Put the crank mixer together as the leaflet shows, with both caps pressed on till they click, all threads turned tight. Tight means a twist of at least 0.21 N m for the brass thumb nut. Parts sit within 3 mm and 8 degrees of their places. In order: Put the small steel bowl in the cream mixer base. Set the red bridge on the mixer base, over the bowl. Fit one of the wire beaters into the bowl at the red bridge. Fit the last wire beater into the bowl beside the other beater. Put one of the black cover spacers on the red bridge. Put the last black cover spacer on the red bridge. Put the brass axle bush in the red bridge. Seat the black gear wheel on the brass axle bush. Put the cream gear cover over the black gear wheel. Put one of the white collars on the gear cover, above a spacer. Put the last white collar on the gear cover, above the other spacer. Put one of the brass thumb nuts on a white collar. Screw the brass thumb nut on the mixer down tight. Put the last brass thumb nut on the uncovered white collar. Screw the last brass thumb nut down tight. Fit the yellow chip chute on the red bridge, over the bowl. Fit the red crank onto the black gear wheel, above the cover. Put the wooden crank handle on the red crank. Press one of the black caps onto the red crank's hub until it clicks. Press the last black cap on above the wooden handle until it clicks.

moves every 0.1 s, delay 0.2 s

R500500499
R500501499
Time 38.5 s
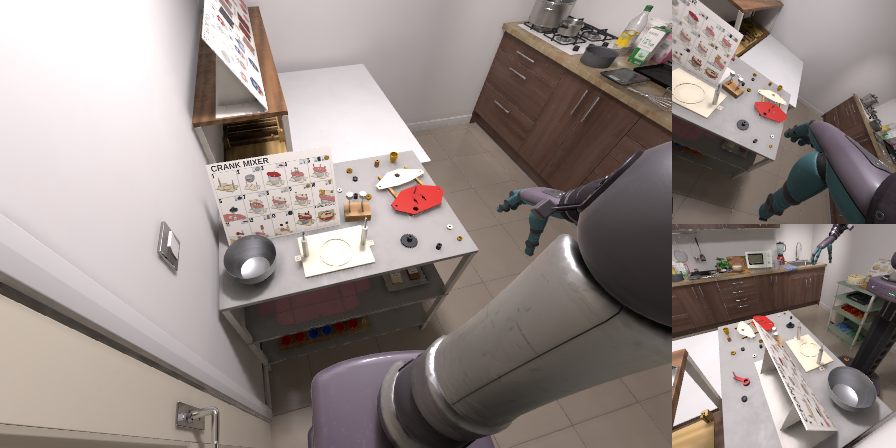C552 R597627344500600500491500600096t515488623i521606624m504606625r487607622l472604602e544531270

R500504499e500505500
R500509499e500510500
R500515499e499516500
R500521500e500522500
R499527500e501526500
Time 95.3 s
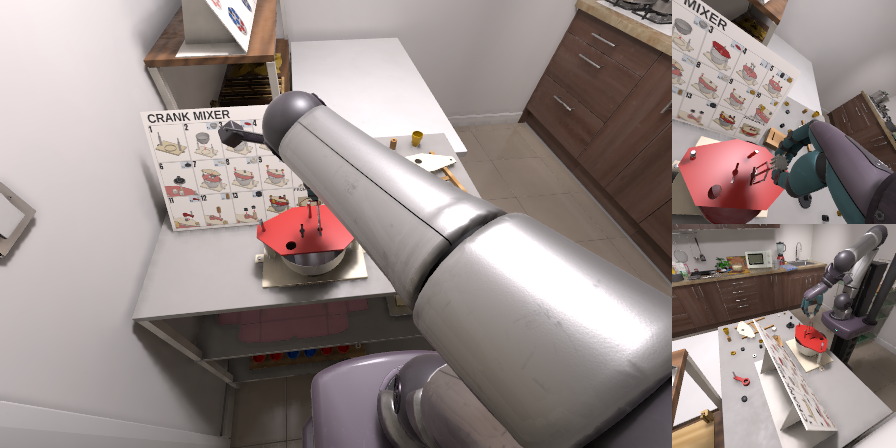C552 R490600349500600500519500598015t516531624i524562626m506560625r490543556l478542551e529532244

Re512499508
Re512499508
hold
Re511499507
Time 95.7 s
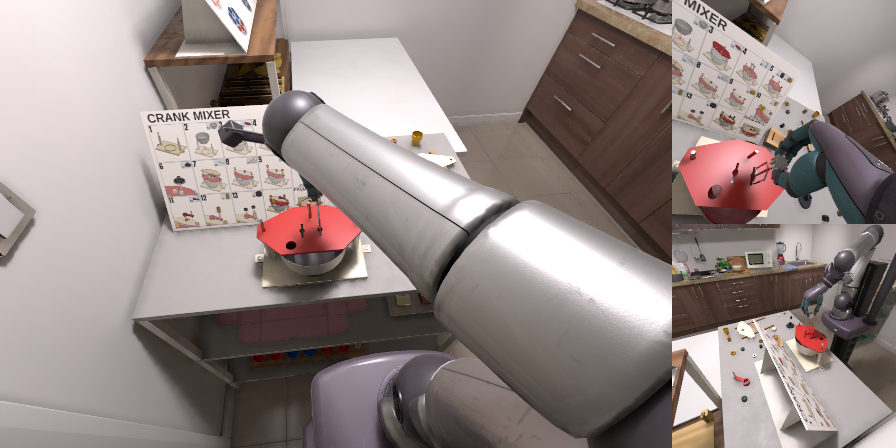C552 R490600349500600500519500598015t516531624i524562626m506560625r490543556l478542551e533532246

R501500500
R502502499501499501500e510499503
R502504499502498502500e508500499
R503506498502497502500
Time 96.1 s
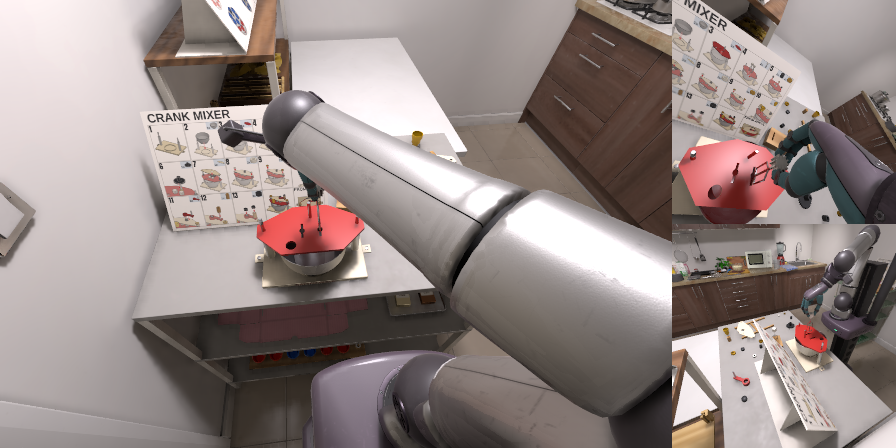C552 R490600349500600500519500598015t516531624i524562626m506560625r490543556l478542551e536531248

R503507498502497502500
R503507498
R502507499501498502500
R501507499501499501500
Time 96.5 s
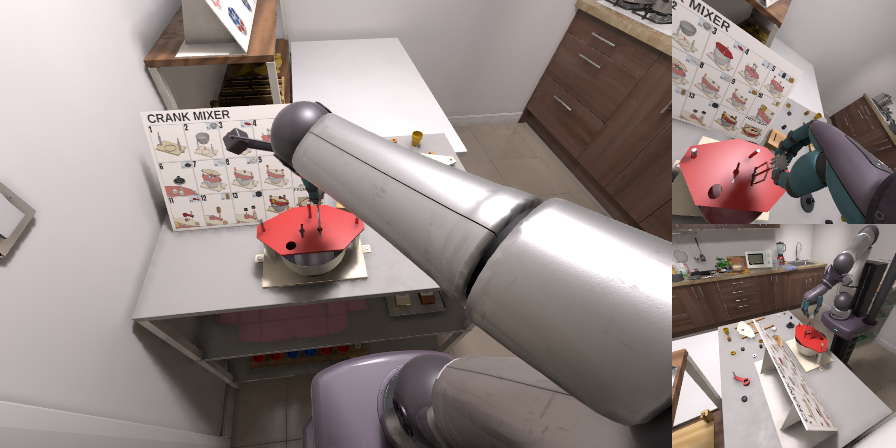C552 R490602348498600502517498599015t516531624i524562626m506560625r490543556l478542551e538532248

R501507499
R501507500
R501507500t500517495
R501507500
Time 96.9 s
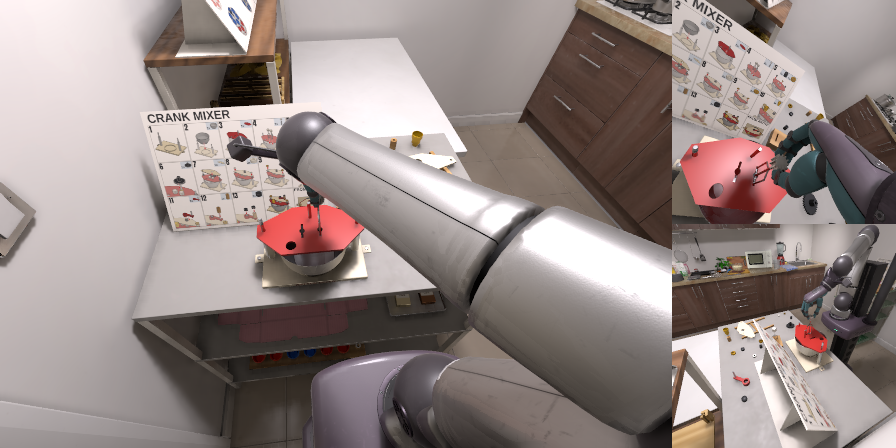C552 R490604348497600503516497599015t516531624i524562626m506560625r490543556l478542551e538532247

R501506500
Rt501514496i498491497m500495497r500501499
Rt501512497m501495498
hold
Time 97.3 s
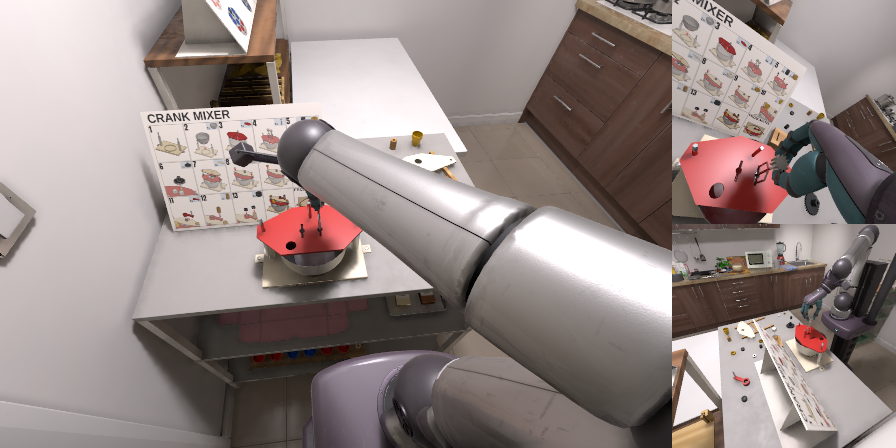C552 R490606348497600503516497599015t515531624i524561626m506560625r490543556l478542551e538532248

Ri499492497
Rm500495498
hold
R501502499
R501507499
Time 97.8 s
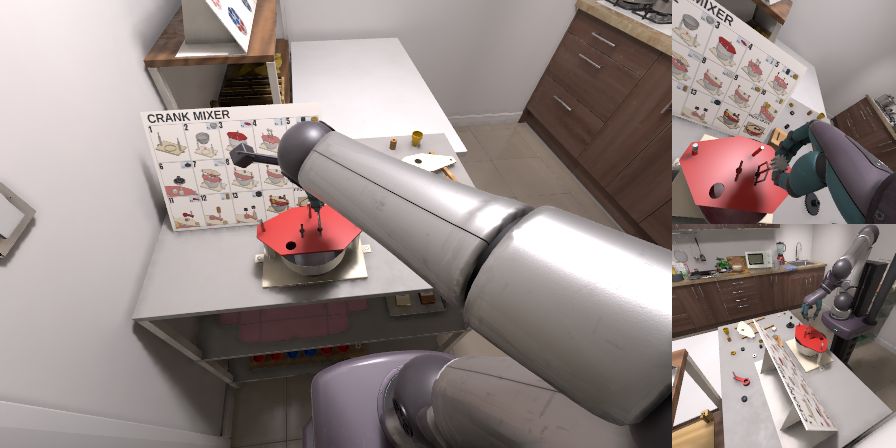C552 R490607348497600503516497599016t515530625i524561625m507560625r490543556l478542551e538532248

R501514500499501500500
R501519500
R501522500499502500500
R501523500
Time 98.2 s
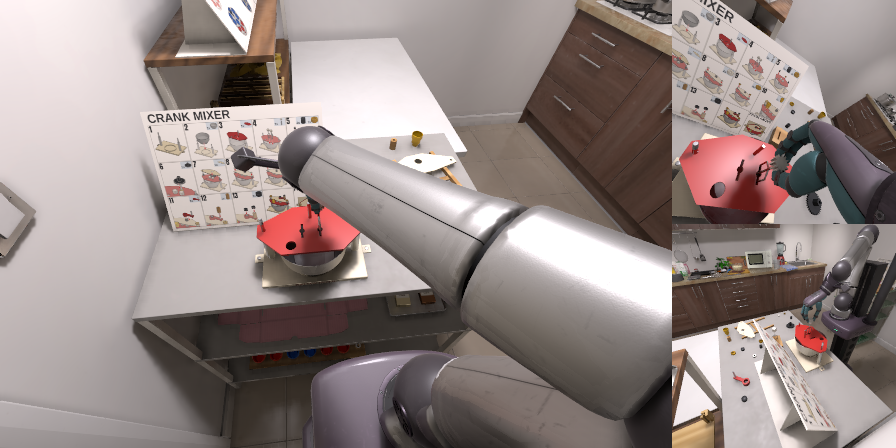C552 R490609348497600503516497599016t515530625i524561625m507560625r490543556l478542551e537532248

R501524500500502501500
R502524500t502514496i499493498
R501524500499502501500
R501524499499502500500
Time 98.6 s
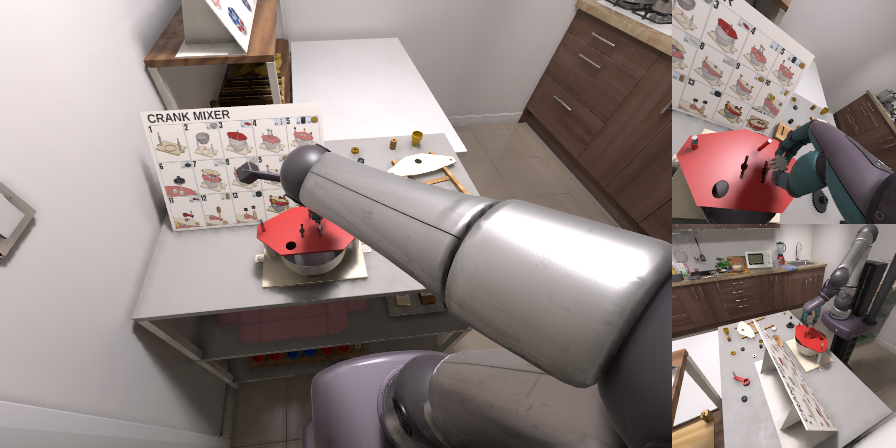C552 R490616348497600503518498598016t515530625i524561625m507560625r490543556l478542551e536531252

R501523500499502500500
R501521499
R501516500t501509498i499495499m500497499
R501510499t500502500i500499500m500499500
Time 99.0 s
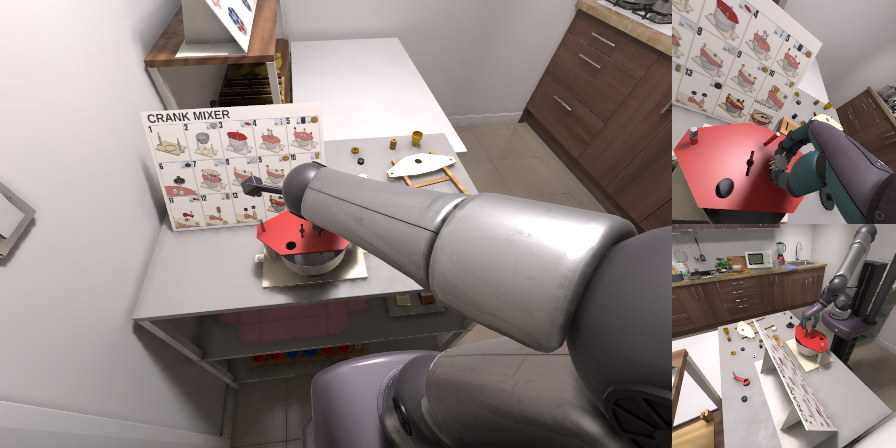C552 R490624348497600502520499598015t515531625i524561625m507560625r490543556l478542551e535530256

Rt500498500i500501500m500501500
Rt500496500i500504500m500504500
Rt500494499i500507499m500508499r500499501l500500501
R501500500t500494500i499508500m500509500r500498504l500499504
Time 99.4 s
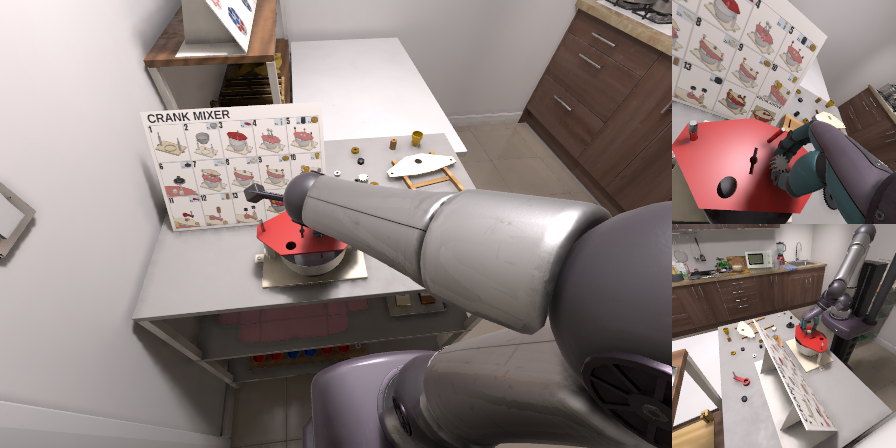C552 R490627348497600501520499598018t515529625i525562626m507561626r490543556l478542551e534530258

Rt500497500i499505500m500505500l501497504
Ri499501500r500498506l500499504
Rt500501500r500499504
Rr500500504l500500502
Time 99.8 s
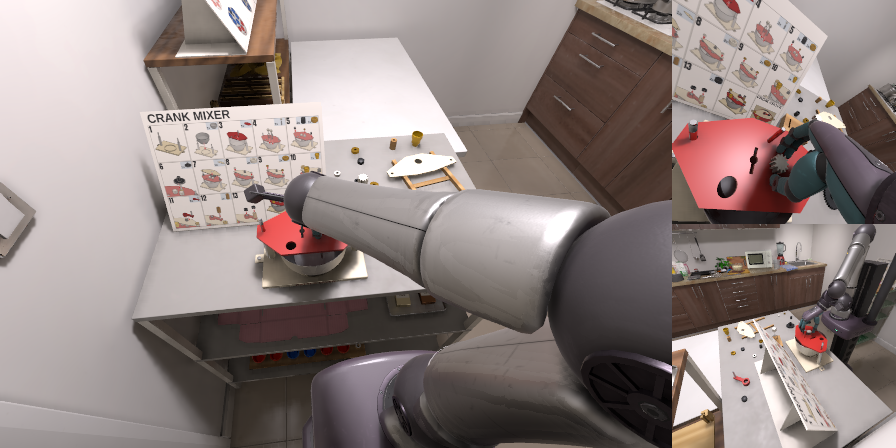C552 R490628348497600501520499598032t515523625i524570626m507570625r490541559l478540554e534530258

Rr500501503
Rr500500502l501500502
Rr500500502
Rl500500502
Rr500499501
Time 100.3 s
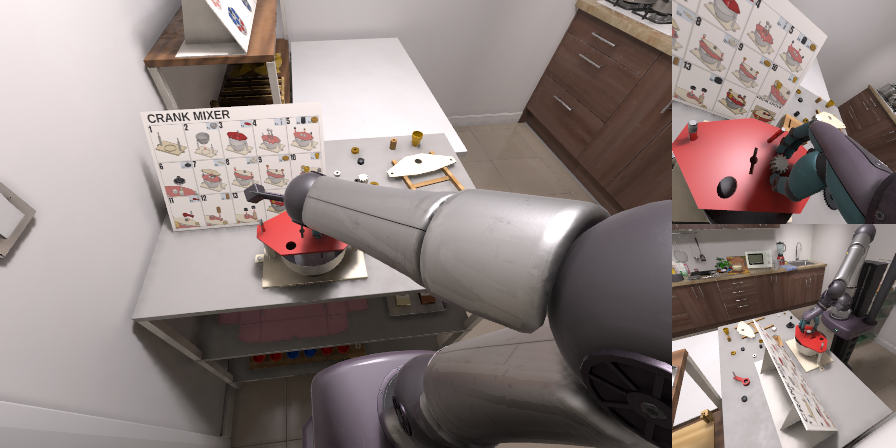C552 R490627348497600501520499598030t515524625i524569625m507569625r490541565l478540557e534530258

R501497500
R501488500l501500501
R502480501t500497500i500503500m500503500
R505477504500497500500
R509480509500492500500
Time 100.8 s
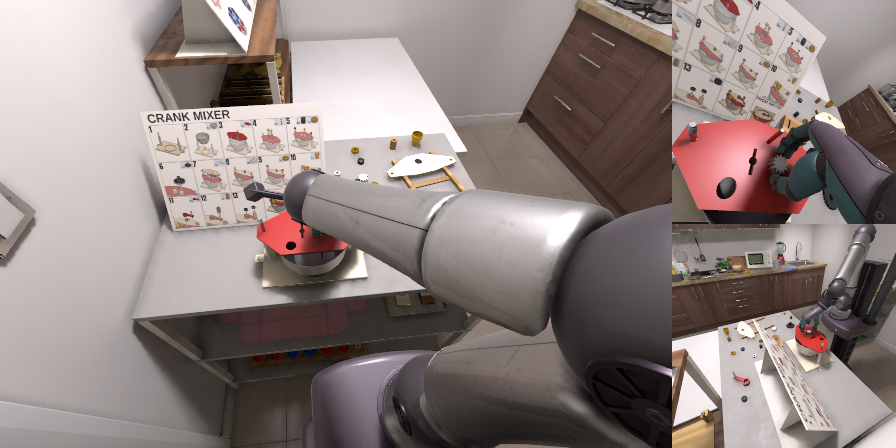C552 R490626348497600501520499598030t515524625i524569625m507569625r490540566l479539559e534530258

R514486516499486500500
R518491522499481500500
R521495527500478500500
R522497530501476500500
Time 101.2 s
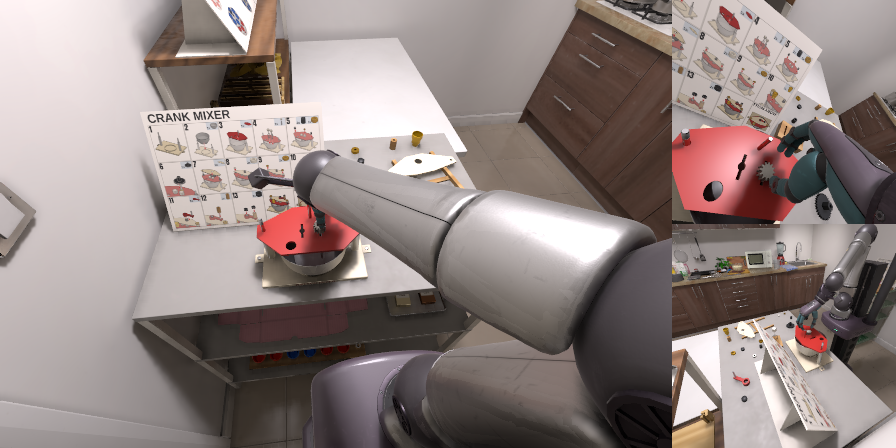C552 R493620351497600500511500599036t515521625i524572625m507572625r490540566l479539559e535531254

R522499530501475499500
R522500531501475499500
R522501531501475499500
R522501531501475499500
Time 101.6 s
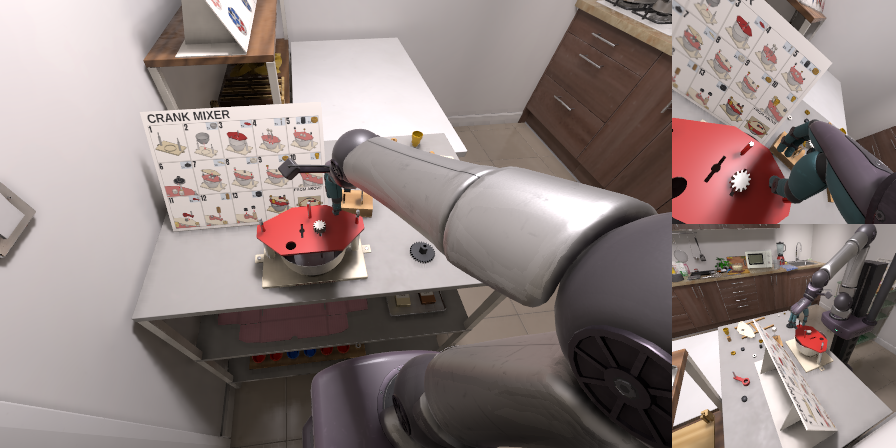C552 R499620360497600499486501599036t515521625i524572625m507572625r490540566l479539559e534530257

R522501531502475499500
R521501531502475500500
R521501531502475500500
R521501530501475500500
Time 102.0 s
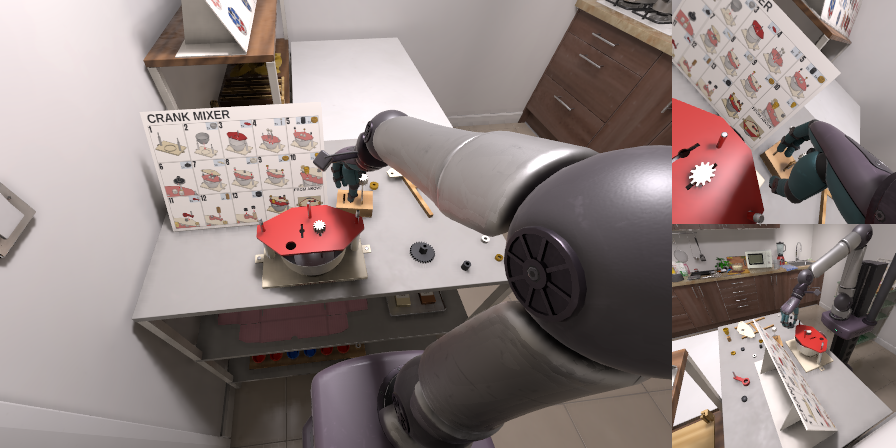C552 R506620369499600499461501592036t515521625i524572625m507572625r490540566l479539559e531530266

R521501530501475500500
R520502529501475500500
R520502529501475500500
R520502527501477500500
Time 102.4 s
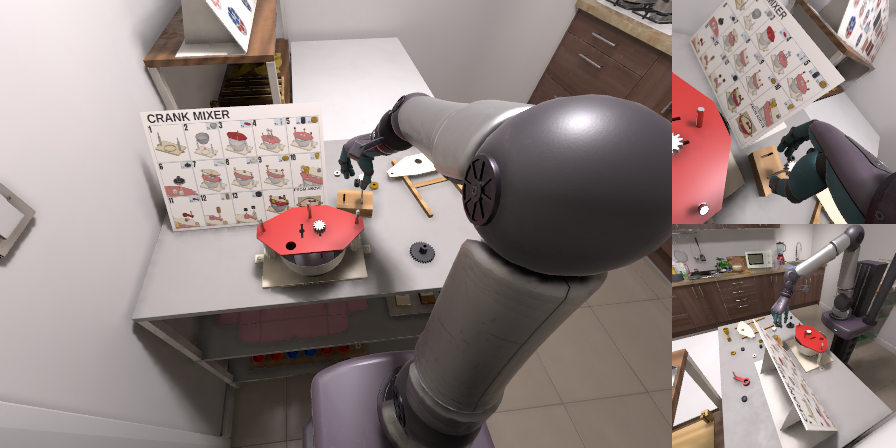C552 R512621379500600499438501579036t515521625i524572625m507572625r490540566l479539559e530531278

R517501522501481500500
R513501516501486500500
hold
hold
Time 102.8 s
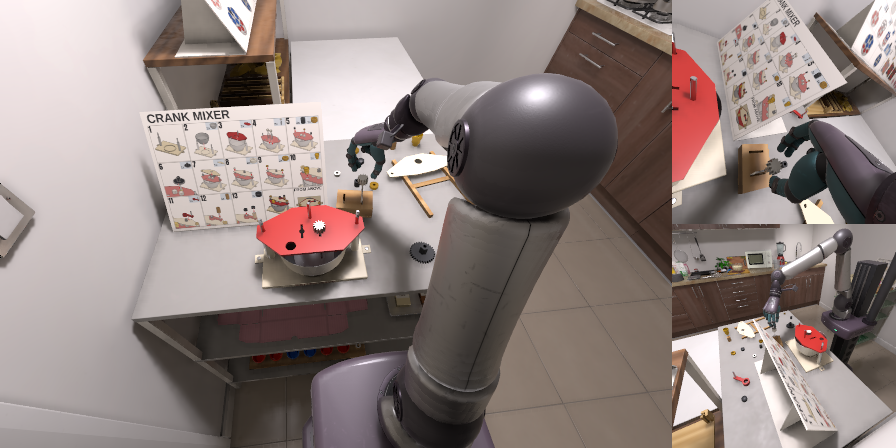C552 R518621387500600500421500562036t515521625i524572625m507572625r490540566l479539559e532535291

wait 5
R500499499
hold
hold
R496504500500499501500
R494510501
R493516501500498501500
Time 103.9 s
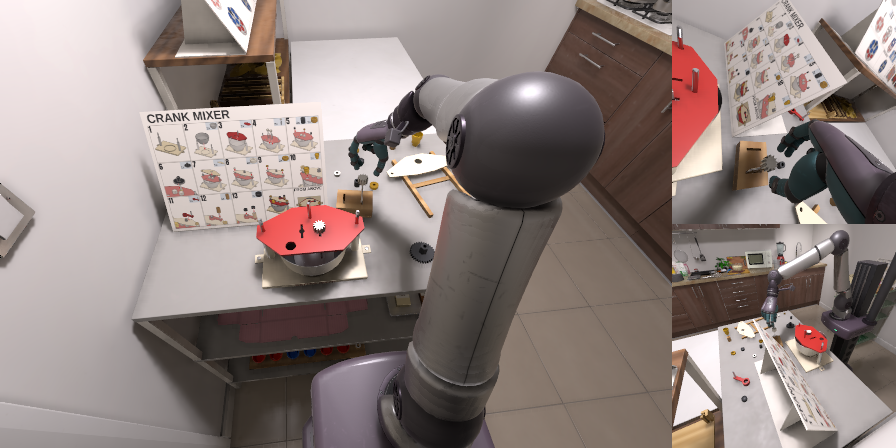C552 R519622389500600500418500558036t515521625i524572625m507572625r490540566l479539559e533536295

R494519500
R497519499
R499516499
R500510499
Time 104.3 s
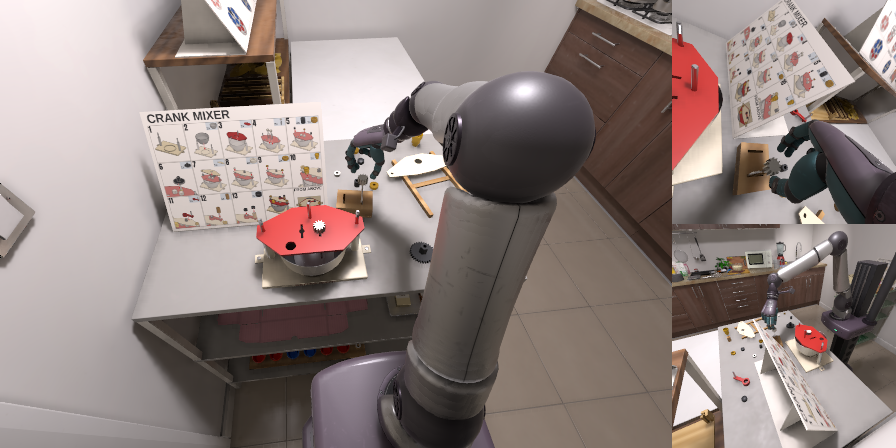C552 R517626389499600500417500556036t515521625i524572625m507572625r490540566l479539559e533537297

hold
hold
hold
Rt500507500i500495500m500495500
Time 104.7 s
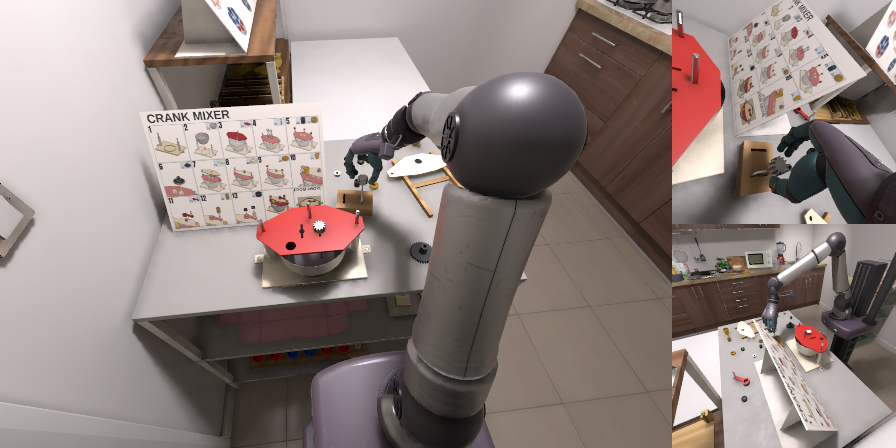C552 R517630389499600500417499556036t515521625i524572625m507572625r490540566l479539559e533538299

hold
Rm500495500
Rt500505500i500495500m500495500
Rt500505500i500495500m500495500
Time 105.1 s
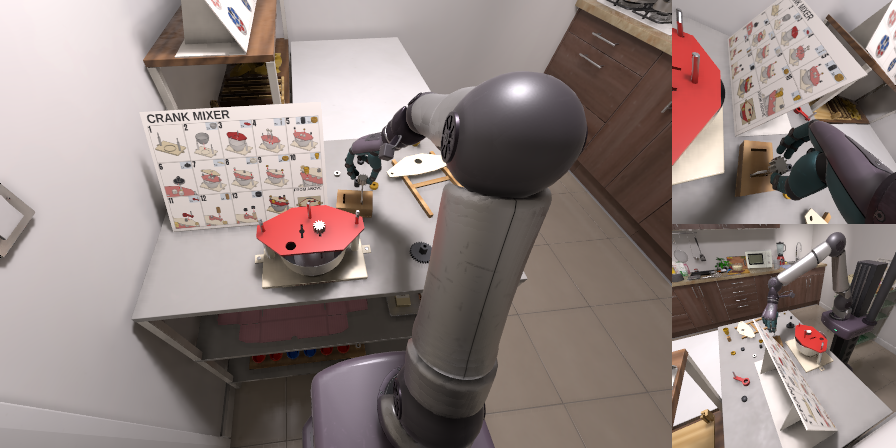C552 R517630389499600500417499556026t515527625i524568625m507568625r490540566l479539559e533538299

Rm500495500
Rt500500499i500495500m500495500
Ri500499500m500495500
Rt500505498i500499499m499499499
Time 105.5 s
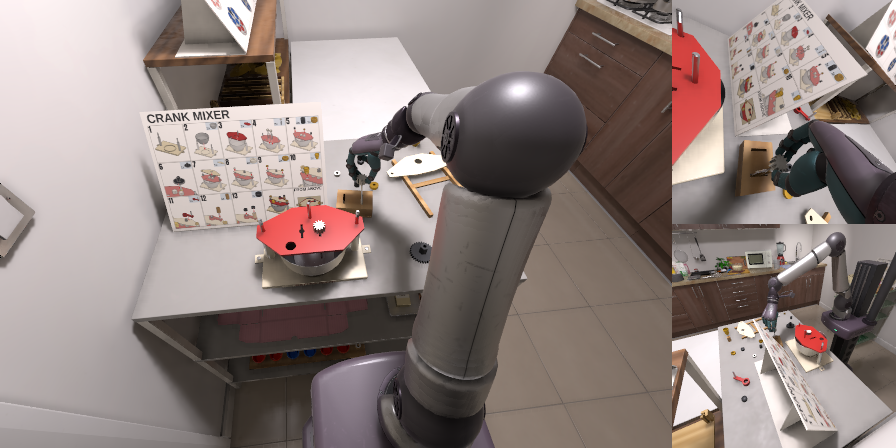C552 R517630389499600500417499556018t515530625i524564625m507563626r490540566l479539559e533538299

Rt501514497i499497499m499498498r500501498l500500499
Rt502519495i499494498m499496497r500500497l500500497
Rt501513497
Rm500494498r500500497
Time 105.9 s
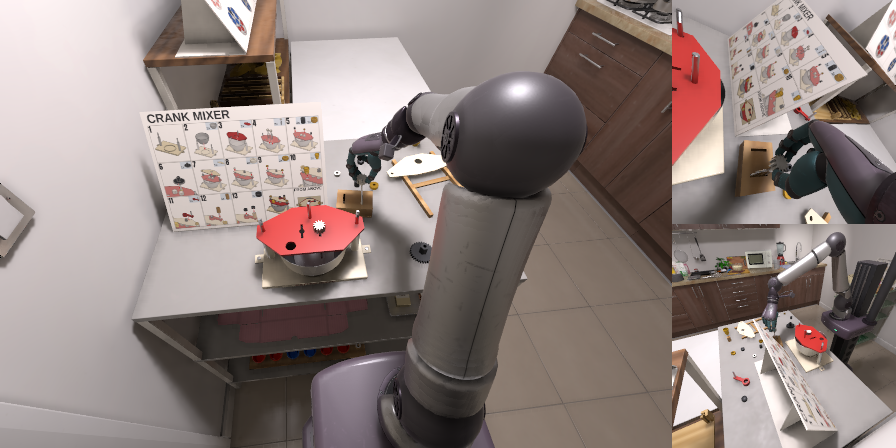C552 R517630389499600500417499556016t515532624i524563625m506562625r490540565l479540559e533538299

Ri499492498r500500497l501501498
Rt501512497l501501498
Rt501513497r500500497l501501498
Rt502514496l500500498
Rr500501497l500500498
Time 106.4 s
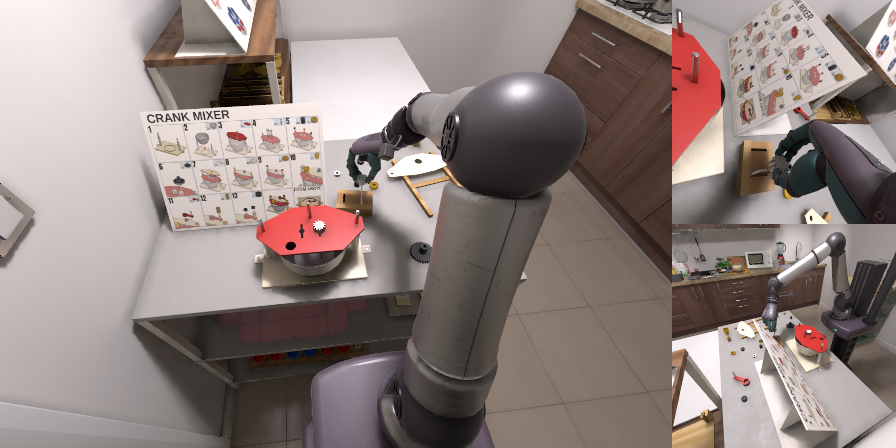C552 R517630389499600500417499556015t515532624i524563625m506561625r490540561l479540555e533538299

Rl500500498
R500498499t501515495i498492497m500494497r500501498l500501498
R500488499
R500476498r499501499
R498466496t502515495i499491497m500493497r499501499l500501499
R495460491500499500500
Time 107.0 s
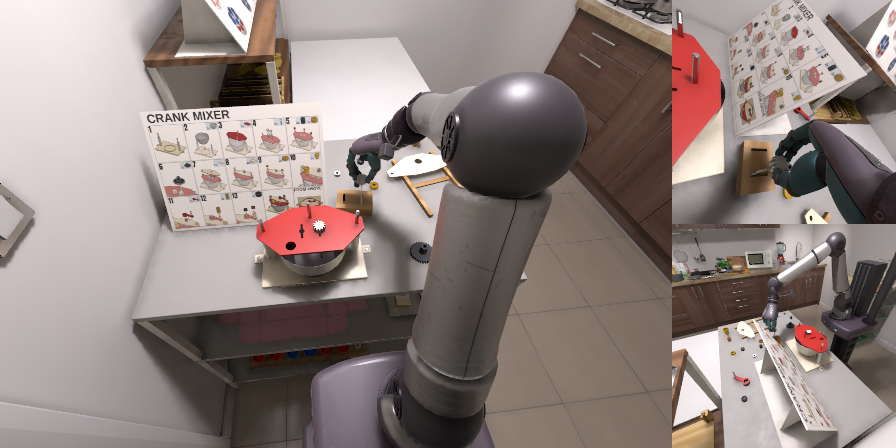C552 R517629389499600500417500556015t515532624i524563625m506561625r491541557l479541552e533538299

R488456480500498500500t502516495r500501499
R480453469500497500500
R475451460500496500500r500501499
R471450455500495500500
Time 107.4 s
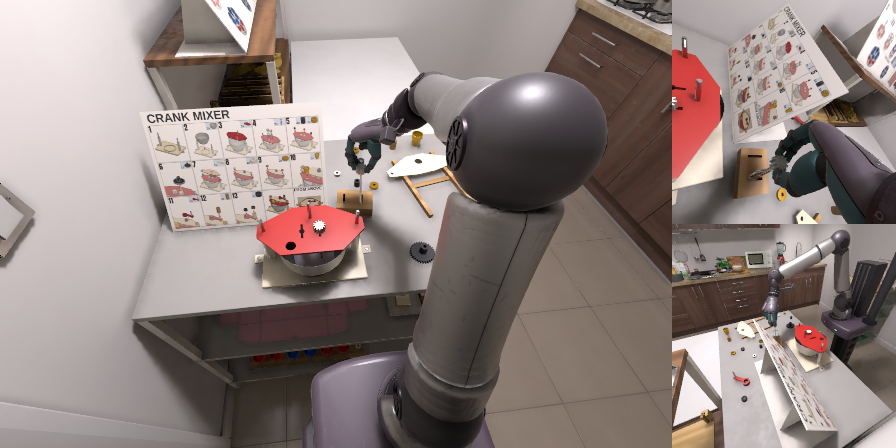C552 R515618387499600500417499556015t515532624i524563625m506561625r490542556l478542551e532535293

R470454450500495500500
R469458447500495500500
R468466442499496500500
R466474440499495500500
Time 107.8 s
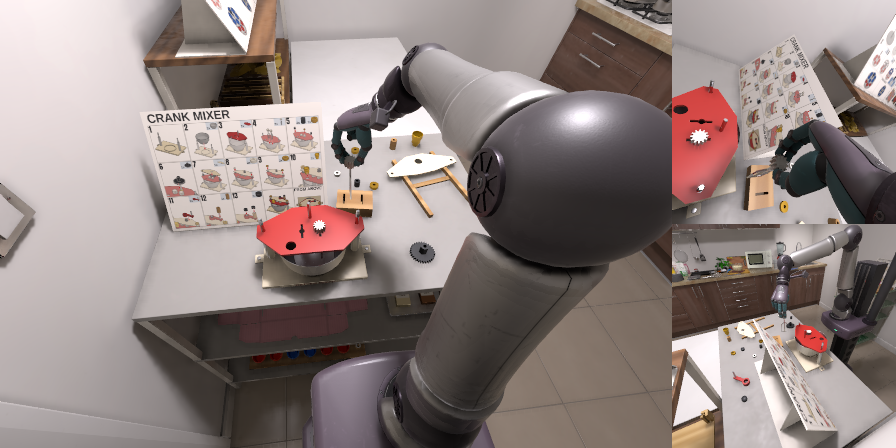C552 R506603375499600501414499552015t515532624i524563625m506561625r490543556l478542551e531531277

R463483439499495500500
R460491443500495500500
R459500457500496500500
R460509472500496500500
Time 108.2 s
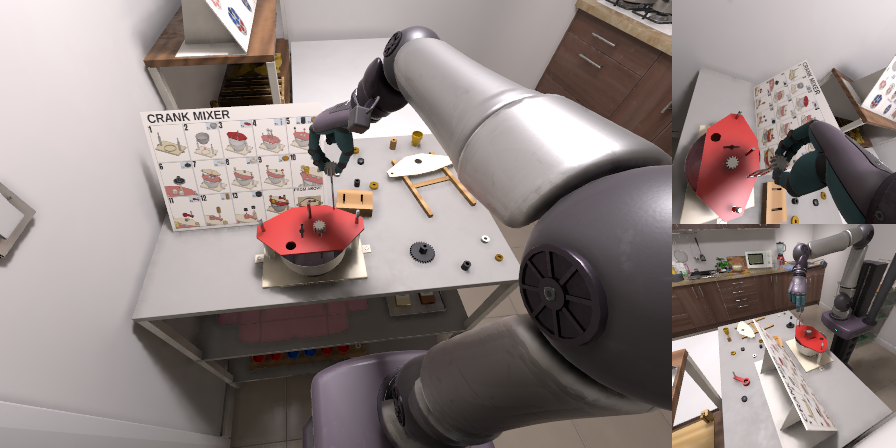C552 R495594357500600500412500547015t515532624i524563625m506561625r490543556l478542551e532530261

R468517488500496500500
R478521498
R488517501
hold
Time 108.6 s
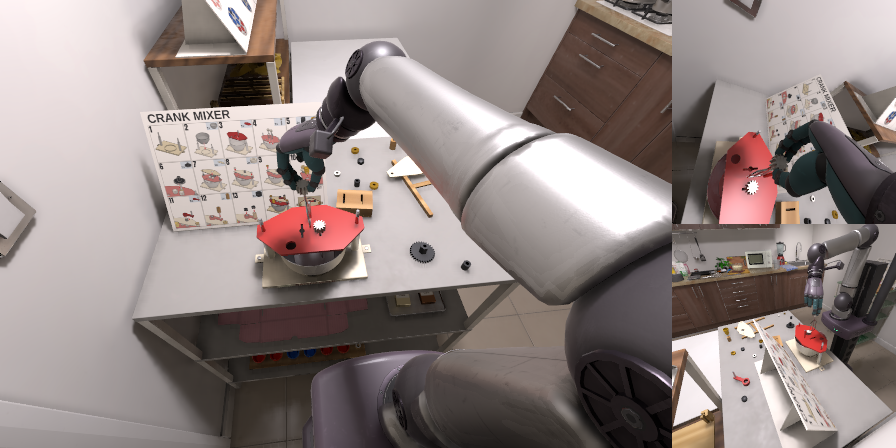C552 R483595347500600500410500543015t515532624i524563625m506561625r490543556l478542551e534531254

hold
hold
R501500500
hold
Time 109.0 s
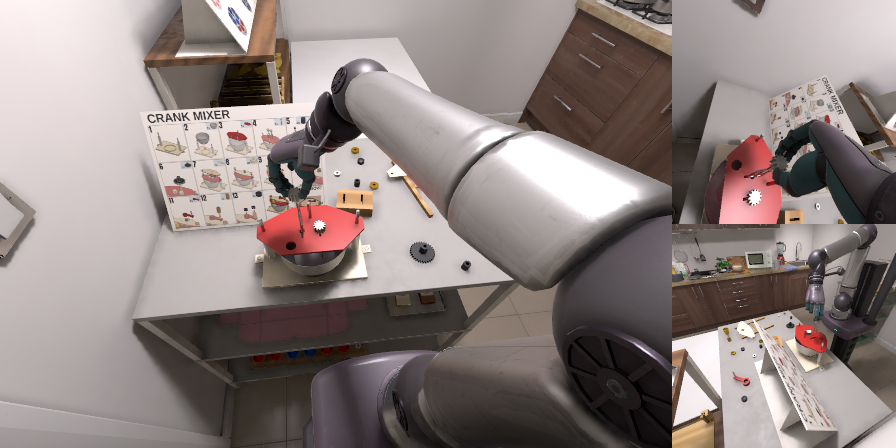C552 R480600347500600500409500542015t515532624i524563625m506561625r490543556l478542551e533530257

R501500500
R502502500500500501500
R503504500500501503500
R504506501500501504500
R505506501500501504500
R504506501500501503500t503516495i498490497
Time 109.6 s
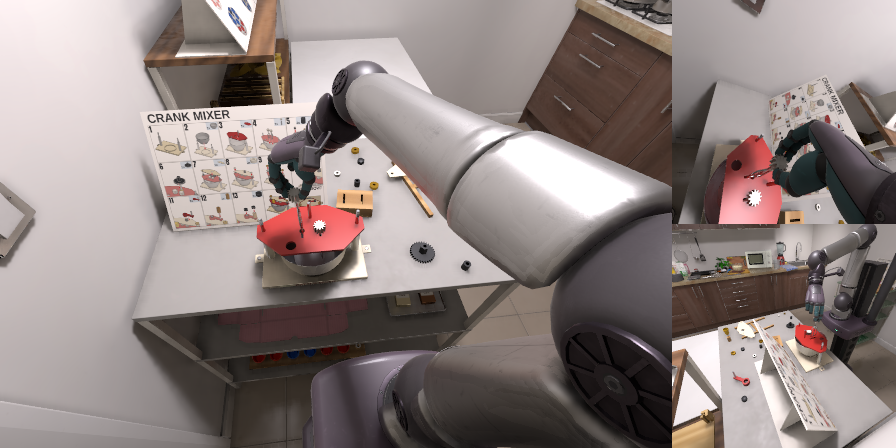C552 R480600347499600500409499542015t515532624i524563625m506561625r490543556l478542551e533530257

R504507501500501503500
R503507500
R502507500
R501507500
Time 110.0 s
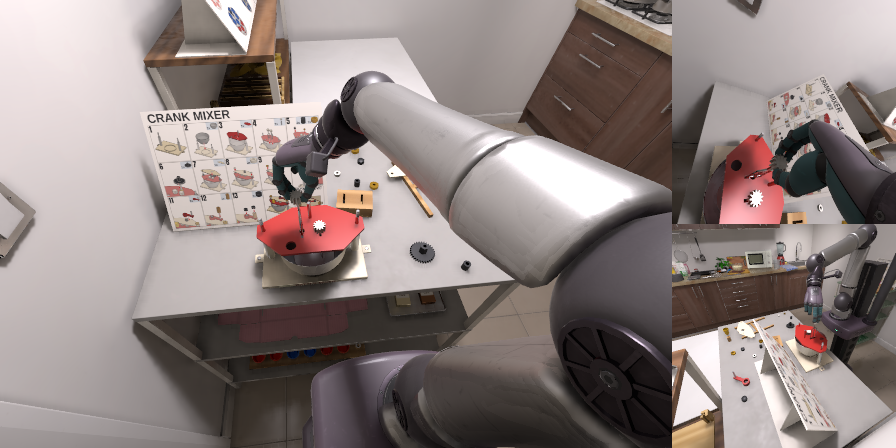C552 R480603348495600500410496543015t515532624i524563625m506561625r490543556l478542551e533530257

R501507499
R501507499
R501506499
R501505499
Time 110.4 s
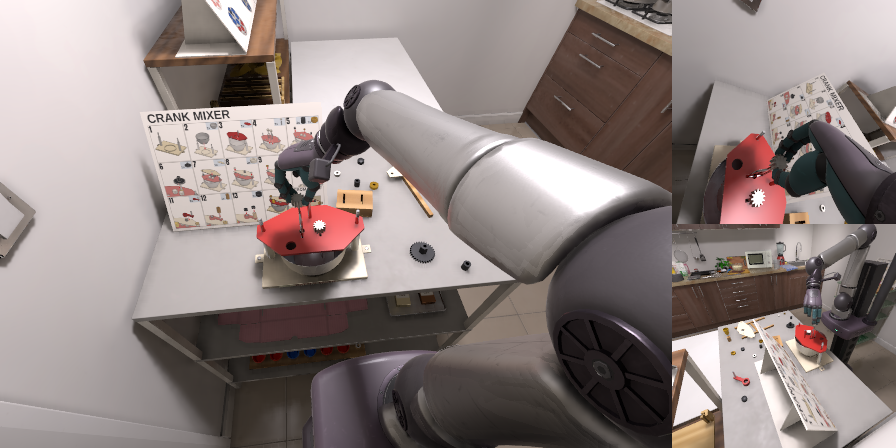C552 R481605348494600500410495543015t515532624i524563625m506561625r490543556l478542551e533530258

hold
hold
hold
hold
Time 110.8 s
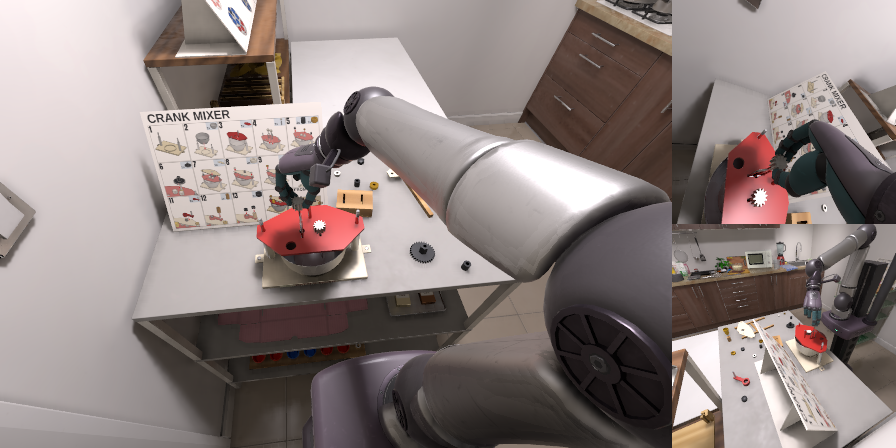C552 R481607348494600500410495544015t515532624i524563625m506561625r490543556l478542551e533530258

hold
R500505500
R500512500
R500518500500499500500
R501522500
R501523500
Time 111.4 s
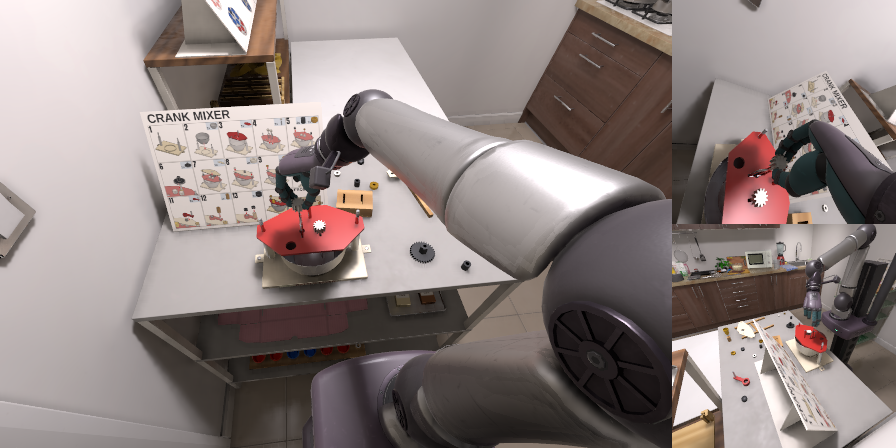C552 R481608348494600500410495543015t515532624i524563625m506561625r490543556l478542551e533530259

R501523500
R501524500500499500500
R501524500
R501524500500499500500
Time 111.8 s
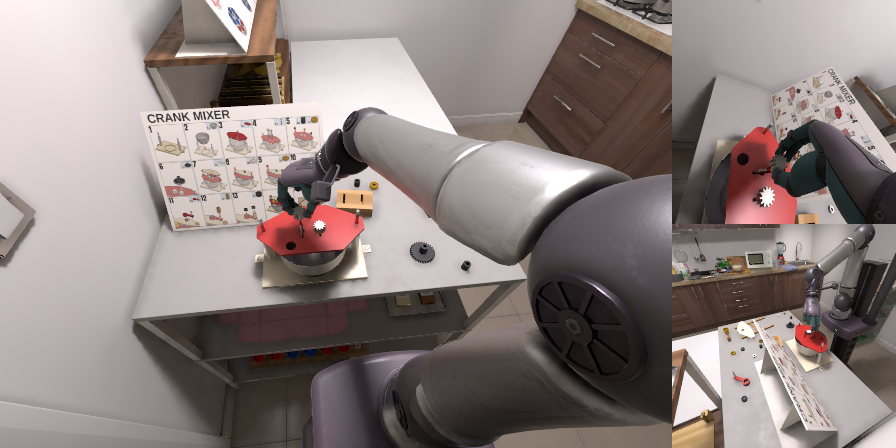C552 R480615348494600500410495543015t515532624i524563625m506561625r490543556l478542551e532530262

R501523500
R501520500
R501517499t501512496i498492497m500495498
R501511499t500504499i499497499m500498499
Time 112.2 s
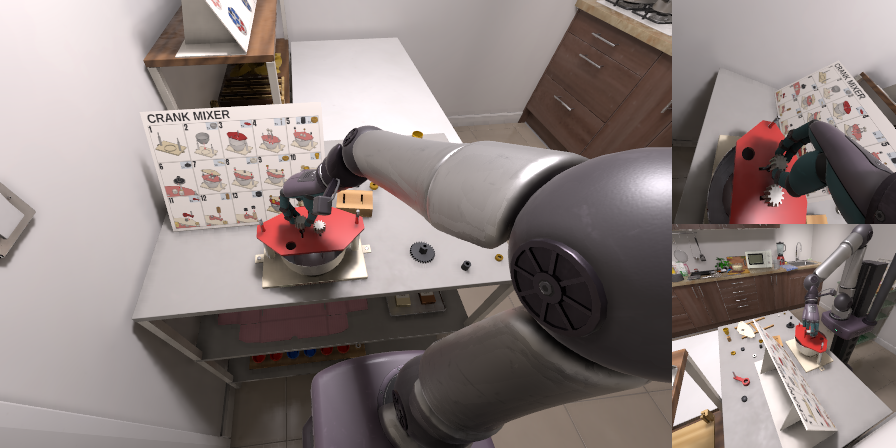C552 R480623348494600500409495542015t515532624i524563625m506561625r490543556l478542551e531530266

Rt500499500i500501500m500501500
Rt500497500i500504500m500504500
R501501500t500496500i500505500m500506500
Rt500494500i500507500m500507500r500499504l500498503
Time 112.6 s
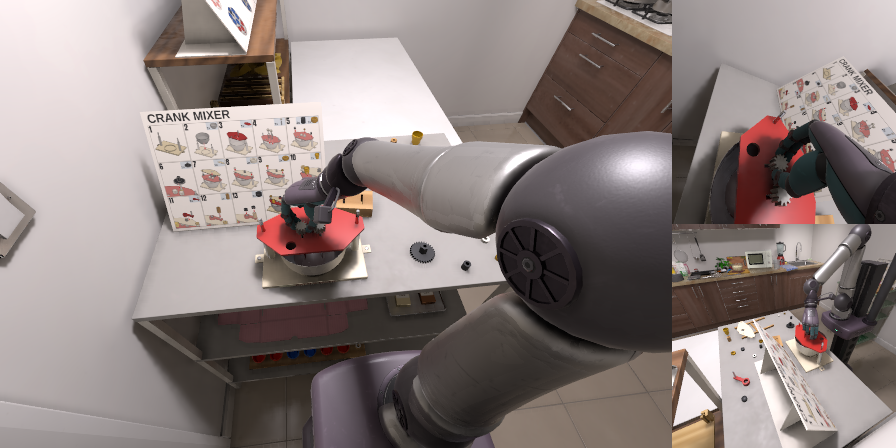C552 R480627348494600500409495542017t515530624i524563625m507561625r490543556l478542551e531530268

Ri500503500l501497505
R501500499500499500500t500495500r500498507l500499503
Rt499496500r500499503l501499505
Rr500500502
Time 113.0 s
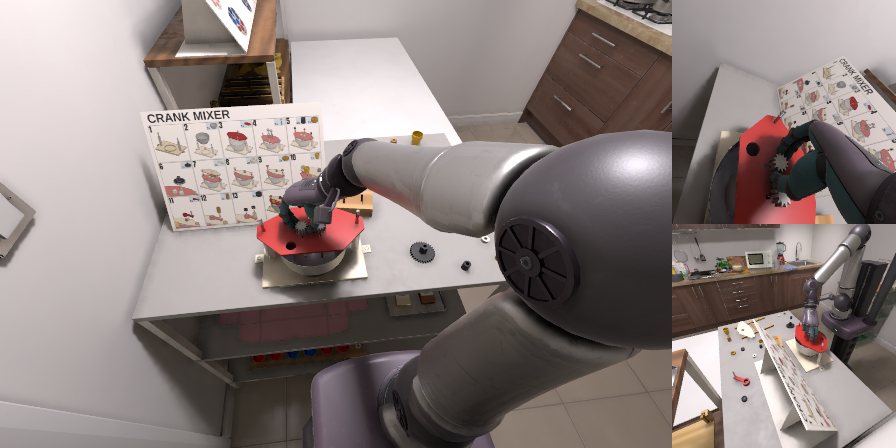C552 R480627348494600500409495542028t515526624i524570625m507569625r490542558l478540553e531530269

Rt499497500r500500502l501499504
Rl500500502
Rr500500502
Rr500500502l500500501
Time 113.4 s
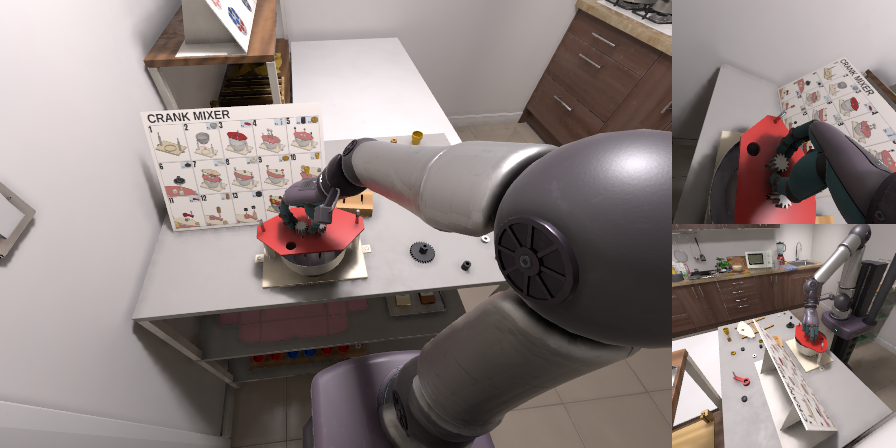C552 R480627348494600500409495541031t515524624i524569625m507569625r490541562l479539558e531530269

Rr500500503
Rt499499501
Rr500500503
R501492500t499500501
